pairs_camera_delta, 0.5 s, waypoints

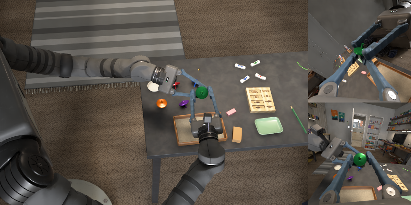R 168 -33 1230, -4 -83 55, 96 -19 -21, 43. L 181 -37 1259, 93 35 -13, -32 92 21, 7. Camera 1235, 1 -56 -83

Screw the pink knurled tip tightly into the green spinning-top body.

R: position x=+0 y=+0 z=+1 rotation rx=+0.3 ry=-0.4 rz=+1.9 grip=-10 | L: position x=-6 y=+0 z=+0 rotation rx=-0.2 ry=+0.0 rz=+0.0 grip=-7
